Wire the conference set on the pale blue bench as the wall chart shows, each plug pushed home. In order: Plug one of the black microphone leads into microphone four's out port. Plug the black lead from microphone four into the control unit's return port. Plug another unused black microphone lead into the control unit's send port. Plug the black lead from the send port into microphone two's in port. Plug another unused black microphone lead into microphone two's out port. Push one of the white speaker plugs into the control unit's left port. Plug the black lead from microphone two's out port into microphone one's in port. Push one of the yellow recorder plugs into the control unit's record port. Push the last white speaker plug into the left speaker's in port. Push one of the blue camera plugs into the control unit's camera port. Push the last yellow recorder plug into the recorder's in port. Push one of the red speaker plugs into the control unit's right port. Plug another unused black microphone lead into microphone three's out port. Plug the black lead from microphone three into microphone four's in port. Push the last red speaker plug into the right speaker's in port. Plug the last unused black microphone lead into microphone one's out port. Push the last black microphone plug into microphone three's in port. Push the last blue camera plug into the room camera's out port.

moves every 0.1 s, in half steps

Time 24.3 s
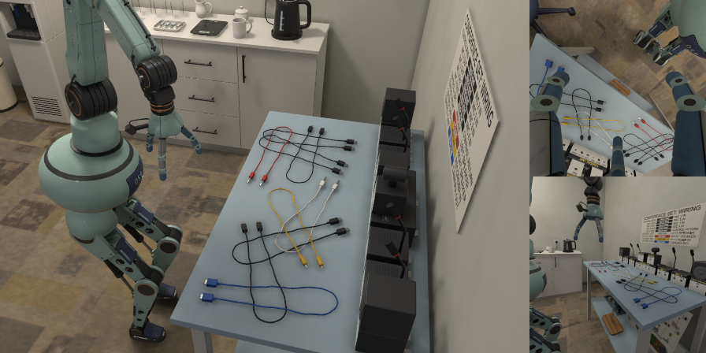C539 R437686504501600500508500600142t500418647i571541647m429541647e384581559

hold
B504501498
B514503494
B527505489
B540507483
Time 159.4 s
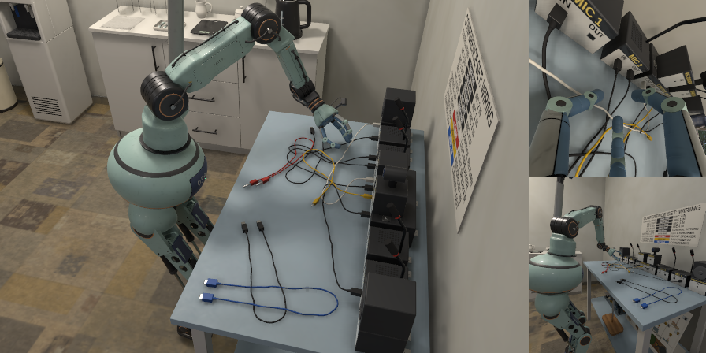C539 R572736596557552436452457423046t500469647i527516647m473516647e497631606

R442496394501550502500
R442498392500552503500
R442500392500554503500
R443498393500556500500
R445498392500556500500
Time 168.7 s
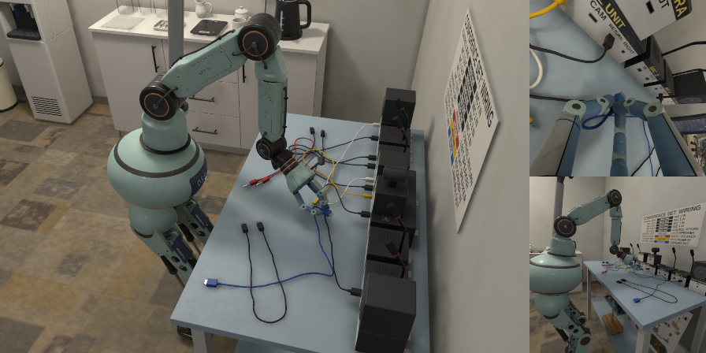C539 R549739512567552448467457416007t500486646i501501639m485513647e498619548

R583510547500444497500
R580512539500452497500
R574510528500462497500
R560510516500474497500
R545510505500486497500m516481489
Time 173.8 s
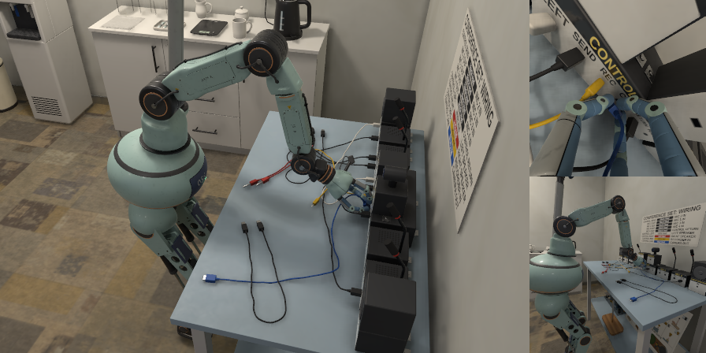C539 R583743522582554483502467405012t500485648i506503643m485513648e502628543

Rt500498500i502501500m499501500
Rt500497500i504502500m497502500
Rt500493499i507504501m494503500
Rt500491498i514508503m490503499
Ri517510504m489502499
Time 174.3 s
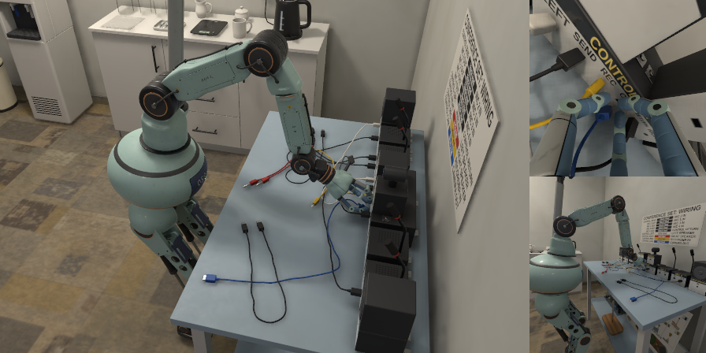C539 R583744522582554483502467405020t500478647i508504642m482513647e502628543

Ri519511505m490502500
R499498498497500502500i520512505m492501500
R480498502490498507500i520512506m496499501
R466496504486496508500t500500501i519512505m498499500
R466498504489496508500t500502501i513508504m501499501
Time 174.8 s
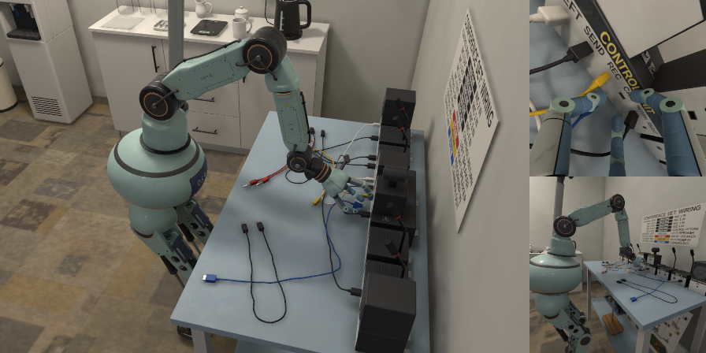C539 R578743523581556481505461408043t500473646i528516648m474513646e501626544

R475500503492498506500t500503500i498499500
Ri491494499m502499501
R497500500i489493498m502499500
R499500498t500502500i495497499m502499500
Rt500501500i497499499m502500500
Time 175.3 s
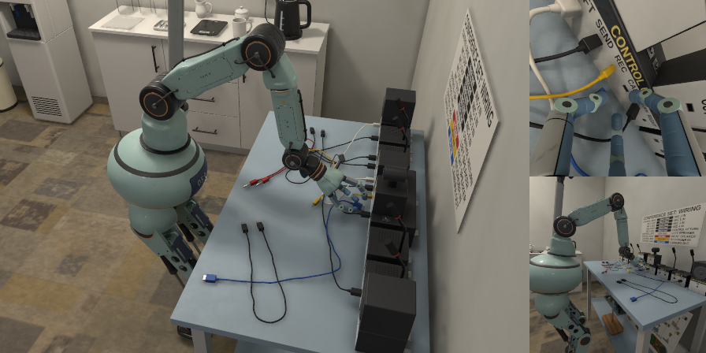C539 R575743523580557480507458409034t500476646i523513647m477511647e500624544

Rt500505498i493496497m508497497
Rt500501499i498499499m502500499
Rt500506498i492495497m508496497
Rt500510496i487492494m512493494
Rt500513494i484490491m516491491
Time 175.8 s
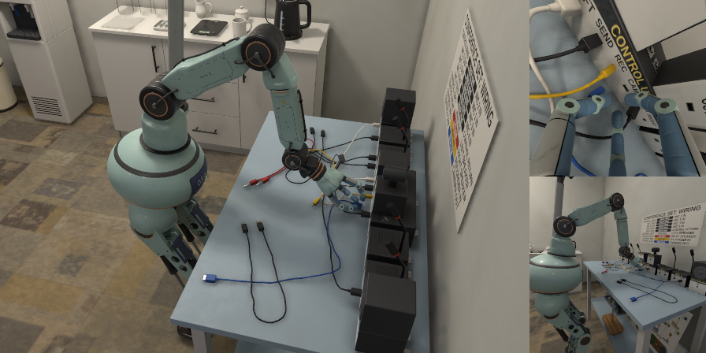C539 R575743523580557480507458409017t500483644i515508644m486508644e500624544

Rt500495502i504502503m495503503
Rt500493505i508505506m492505506
Rt500495505i506504506m494504506
Ri500500502m500500502
Rt500504500i497498501m503499501
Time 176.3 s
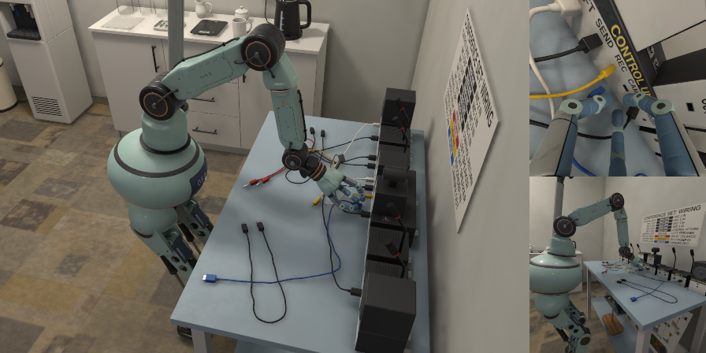C539 R575743523580557480507458409018t500483647i515508646m486508646e500624544

Rt500503499i496498499m503498499
Rt500501500i499500500m501500500
Rt500504498i495497497m505497497
Rt500500501i500500501m500500501
Rt500503499i496498498m503498498
Rt500506497i491495495m508495495
Rt500499501i501501501m499501501
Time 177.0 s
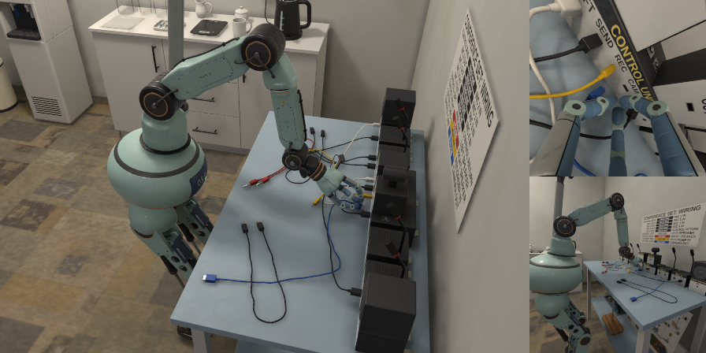C539 R575743523580557480507458409005t500489645i508505644m491505644e500624544

hold
R504500499t500496502
R509500499
R510500497
R510500497i501500500
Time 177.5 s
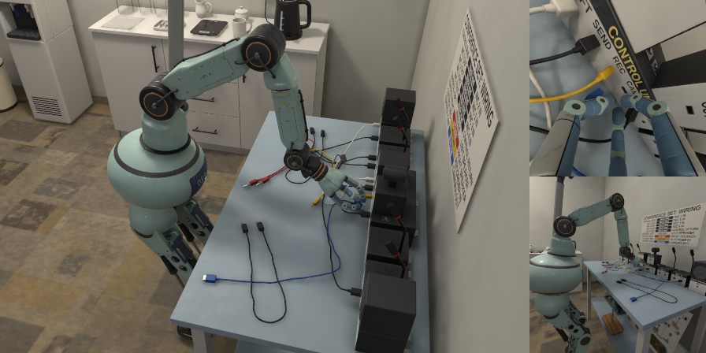C539 R577743523580557480507458409011t500486646i511507647m488507647e501625544

R510500497
R510500497
R510500497
R510500497
R510500497
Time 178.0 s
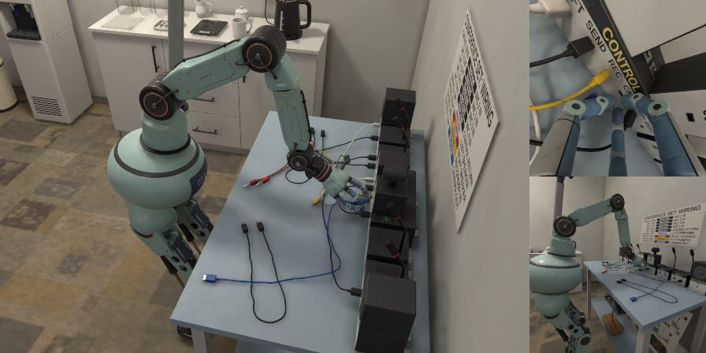C539 R580743522580557480507458409012t500486646i512507647m488507647e501626544

hold
R496498501
R490498503
R490500503
R490500503
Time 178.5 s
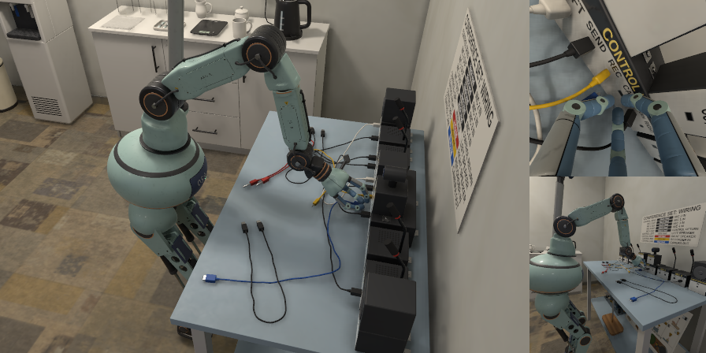C539 R579743522580557480507458409012t500486646i512507647m488507647e501625544

R490500503t500496500i503502500m496502500
hold
R498500501i503502500
hold
R498498501t500490500i509505500m491505500
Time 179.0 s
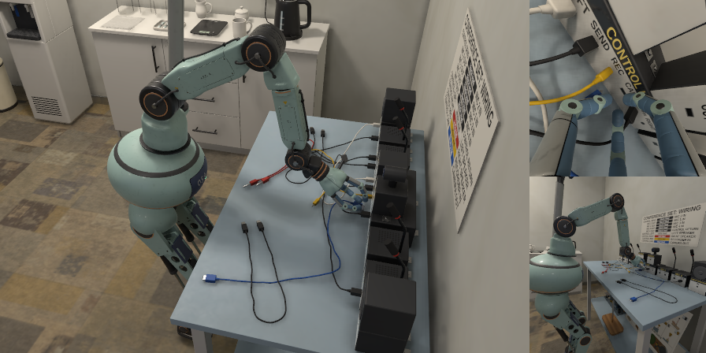C539 R577743523580557480507458409019t500482646i515509647m485509647e501625544

R496496501t500488500i510506500m490506500
R493492500i509505500
R493492500i505503500
R494490502m497501500
R496490501
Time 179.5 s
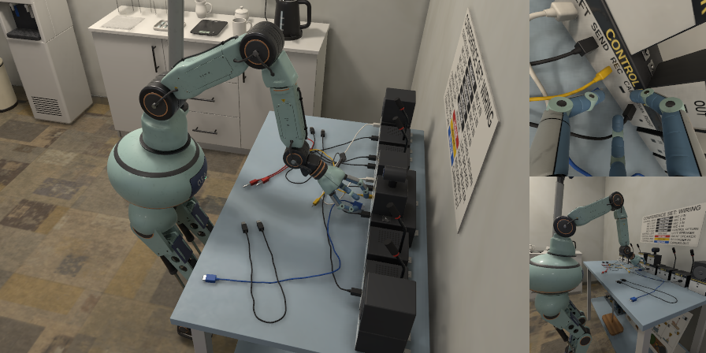C539 R576741523580557480507458409042t500470646i525514647m475515647e499623545

R497492502
R498496501
hold
hold
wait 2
R488492501500498500500t500505500i496497500m504498500
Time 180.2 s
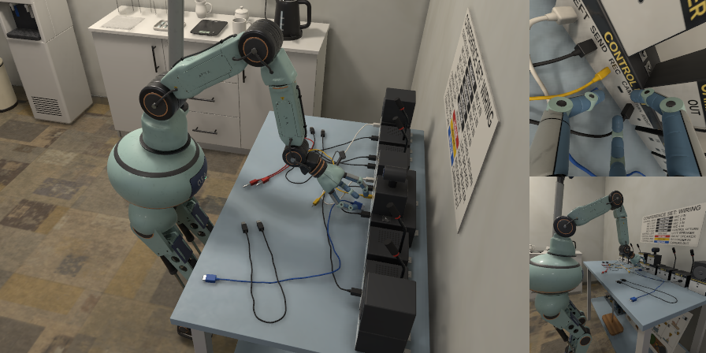C539 R575740523580557480507458409043t500470646i525515647m474515646e499622545

R477486499501494502500
R476488497501486502500i496498500m504498500
R480494497501476502500t500501500m501500500
R484494494501468504500t500505499i493497498m506497498
R485494493501464504500t500502500i499499500m502499500
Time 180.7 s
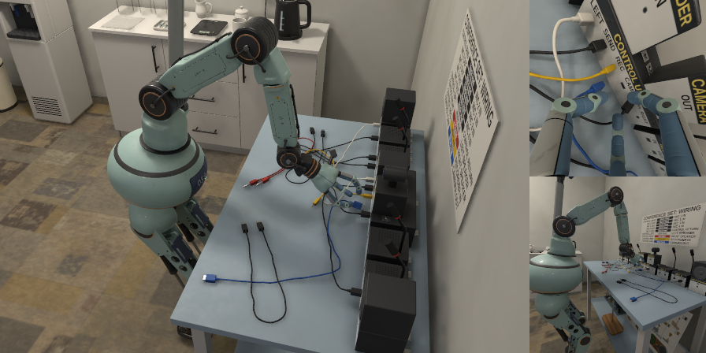C539 R570737523581559493523459412033t500476646i520512646m478513646e494618539

R485496493501462504500t500505498i493496497m507496497
R484498492501462504500t500499501i501500501m499501501
R486498490501462504500i502501501m499501501
R489500491501460504500
R489500491501458504500m499500501
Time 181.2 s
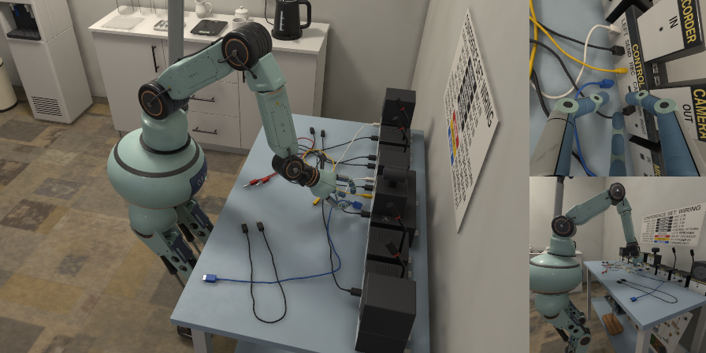C539 R566737522576562521554460426029t500477647i519511646m480512646e490618529

R489500491501458504500
R489500491499456506500
R486500490498454504500
R485500489496450505500
R483502487496444505500
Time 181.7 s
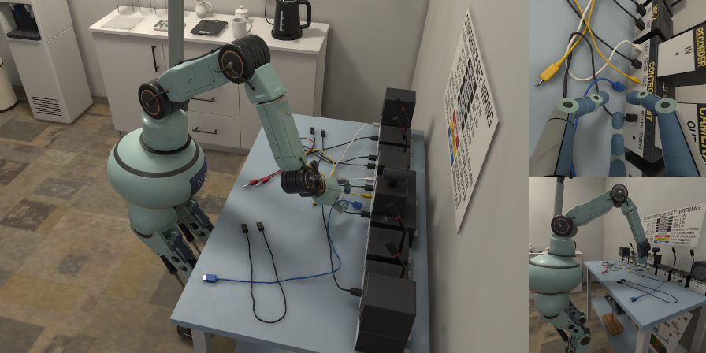C539 R562737520558565549581462455030t500477647i520511647m480511647e489623521

R484502484496442505500
R484504484496444505500
R483504487495452503500
R485504489497462502500
R485502489497472502500
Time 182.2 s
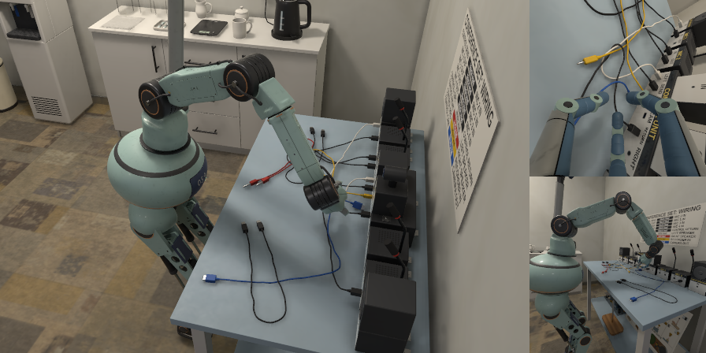C539 R556737517528569566593464499030t500477647i520511647m480511647e492633516

R483504487498482501500
R483504490500490500500
R486504490
R491502494
R495502496
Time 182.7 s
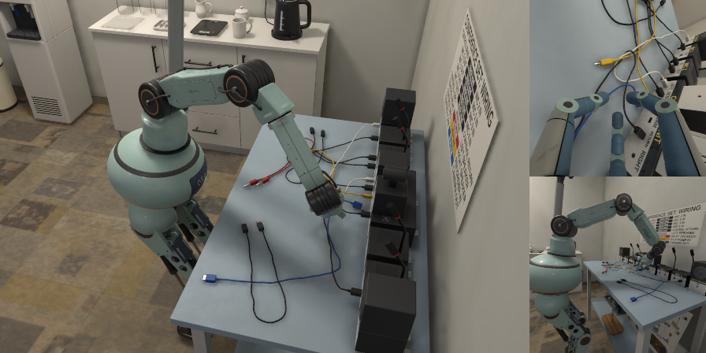C539 R552738514521570568593465507030t500477647i520511647m480511647e492635514

R499500498
hold
hold
R501500509502504499500t500503499i497498499m504498499
R504502517503506498500t500507498i492496497m508496497
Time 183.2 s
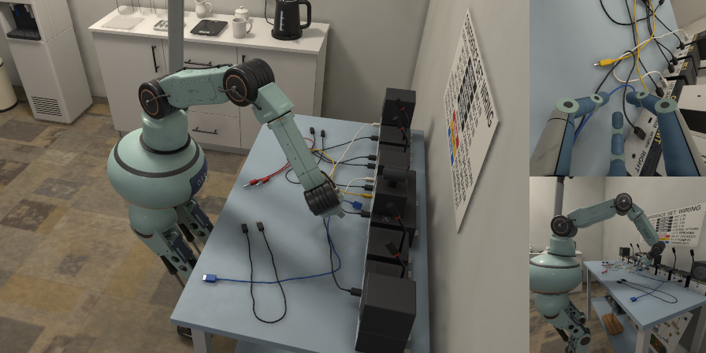C539 R552738515523569568593464505027t500478646i519511646m482510646e491635515

R509508526506508498500t500503499i497499499m503498499
R512512531508512497500t500506498i493496497m507496497
R509518530508512497500t500500501i501500501m500500501
R509522526506510498500t500505498i494496497m506496497
R506524518504508499500t500499501i501501501m499501501
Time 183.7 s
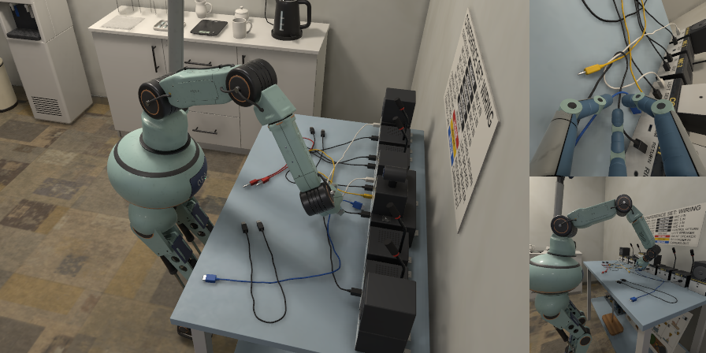C539 R555743522531565570592462494013t500484645i512507644m488507644e493636516

R504526512t500505498i494496497m506496497
R502526506502502499500t500499501i502501502m499501502
R501524502t500505498i494497498m506497497
R499520498t500499500i502501501m499501501
R500518500t500497502i504502503m496503503
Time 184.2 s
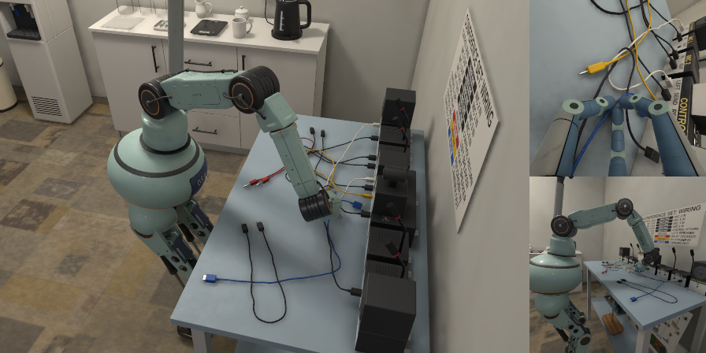C539 R556749523532564570592462493008t500486644i510506644m491505643e495641515

R500512500i505503503
R500506500
Rm498501500
Rt500505500i496498500m505497500
Rm505497500
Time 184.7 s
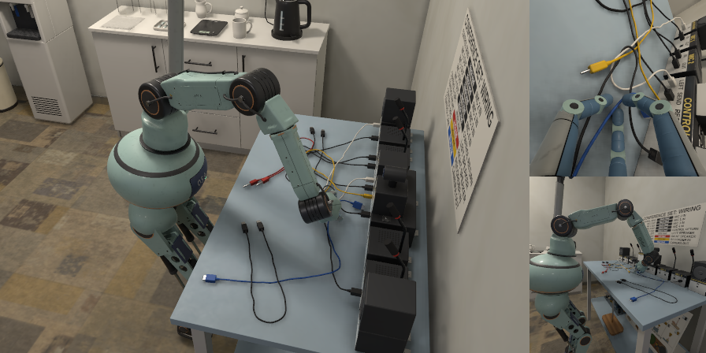C539 R556750523532564570592462493014t500485647i513507647m488508647e495642515

Rt500505500
Rt500505500i496498500m505497500
Rt500505500i496498500m505497500
Rt500505500i496498500m505497500
Rt500506500i495497500m506496499
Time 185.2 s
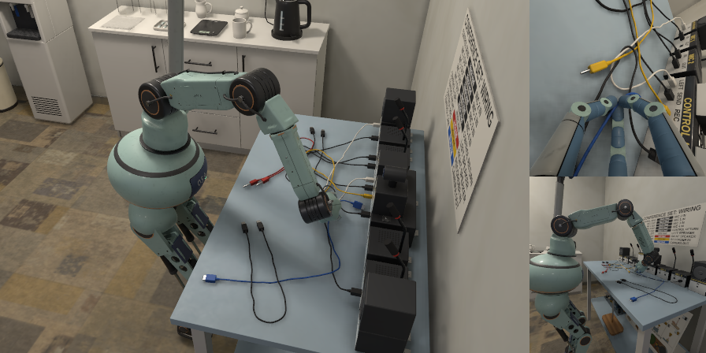C539 R556750523532564570592462493003t500490648i508505647m492505648e495642515

Rt500507499i495497499m507496498
Rt500508498i494497499m503498498
Rt500503498i493496499
hold
Rt500508496i494495496m509493495
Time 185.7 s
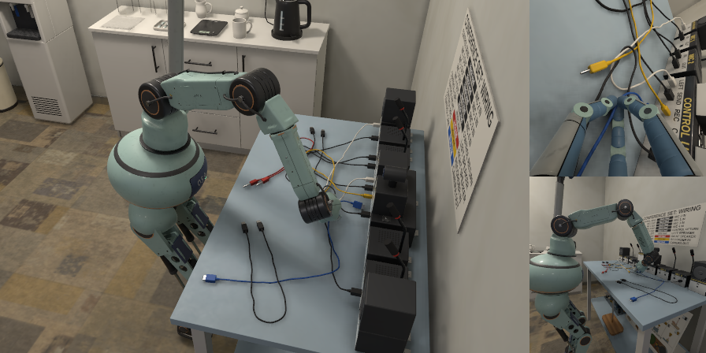C539 R556750523532564570592462493001t500491649i505503649m492505649e495642515

Rt500515493i487492490m516490490
Rt500520489i481489484m523486484
Rt500520489i480487484m523486484
Rm522486484
hold
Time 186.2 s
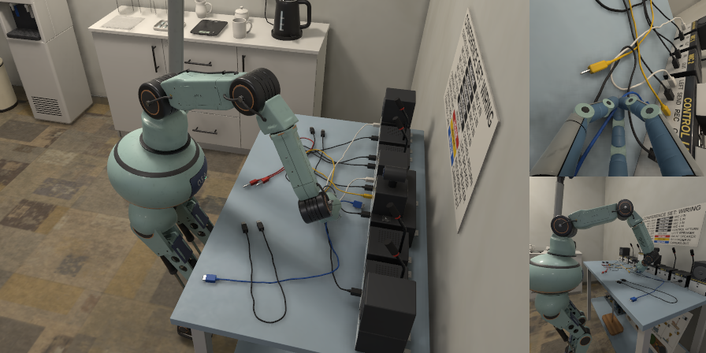C539 R556750523532564570592462493000t500494648i505505648m494505648e495642515

hold
R502492499
R502482496
R502470496
R502460496
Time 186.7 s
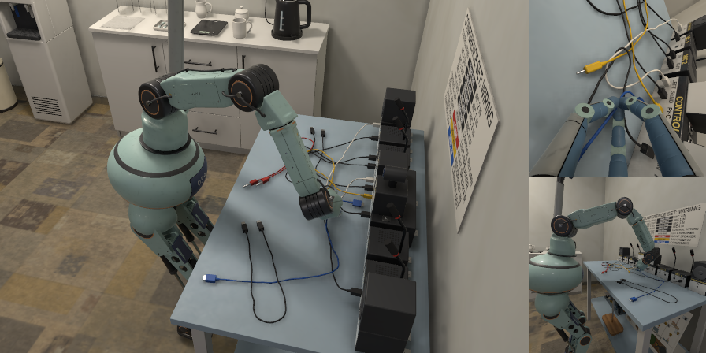C539 R556746523532564570592462493000t500494648i505505648m494505648e494639515

R500454497
R498454497
R495454493
R493456490
R487458489
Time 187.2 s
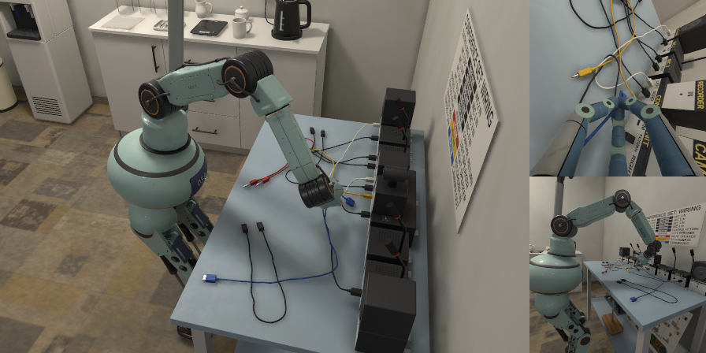C539 R555733521532564570592462493000t500494648i505505648m494505648e491630517

R480462485
R473468480
R469474481
R466478480
R465478478
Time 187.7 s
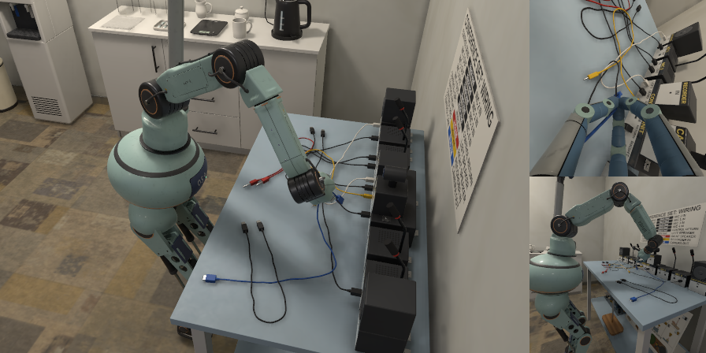C539 R547725516532564570592462493000t500494648i505505648m494505648e485623516

R462482478
R465484478
R474490484
R483494490
hold
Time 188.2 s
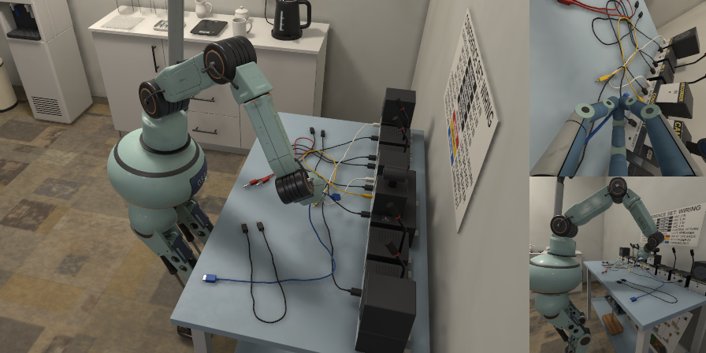C539 R540722512532564570592462493000t500494648i505505648m494505648e480620514

hold
R500500500
hold
R499500498
R493502493
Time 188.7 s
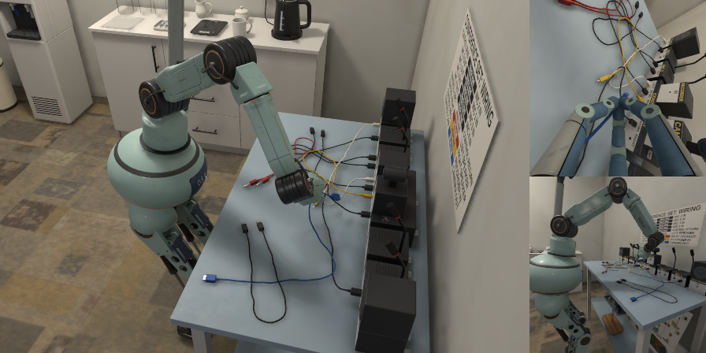C539 R539722511532564570592462493000t500494648i505505648m494505648e480620514

R487504485
R478508476
R472512471
R470514468
R471516467
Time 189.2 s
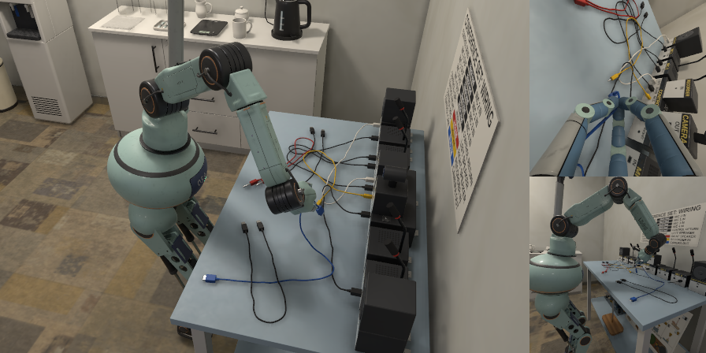C539 R533725504532564570592462493000t500494648i505505648m494505648e478622510

R471518467
R472522468
R473524470
R476528470
R479532471
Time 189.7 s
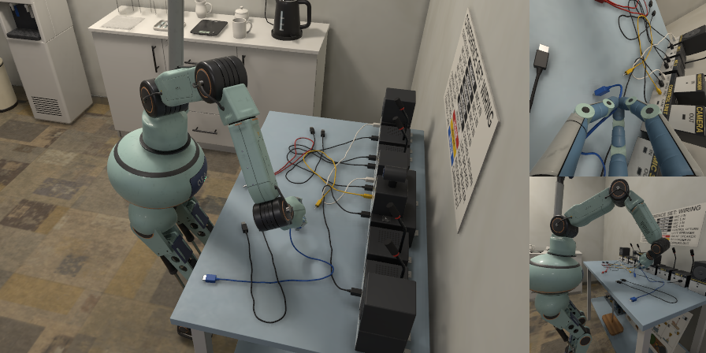C539 R525732495532564570592462493000t500494648i505505648m494505648e475627503

R481534474
R484538477
R485540479
R488540479
R488540479
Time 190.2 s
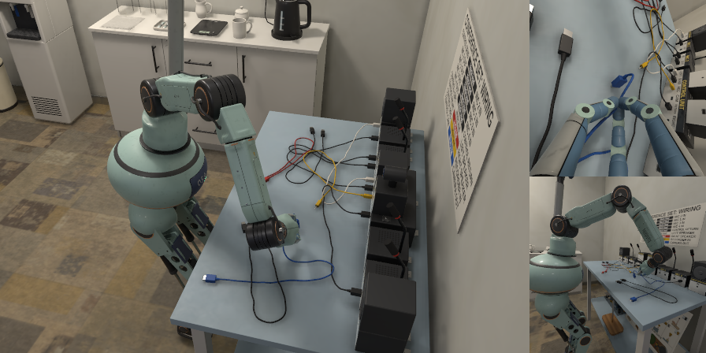C539 R521742489532564570592462493000t500494648i505505648m494505648e474636497

R488542479
R489540481
R492530486
R497518492
R498510497t500511493i487490490m515490489
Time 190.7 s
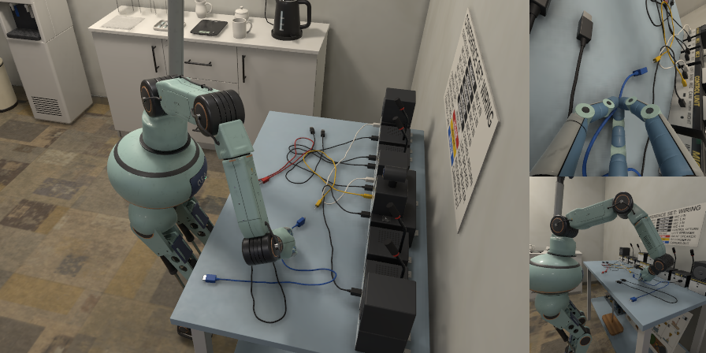C539 R519750485532564570592462493000t500494648i505505648m494505648e474644493

Rt500498497i500498496m501498496
R500500500t500489499i510503499m491503499
Rt500488499i511505499m490505499
Rt500489500i511506501m490505500
Rt500496500i505503501m495503500
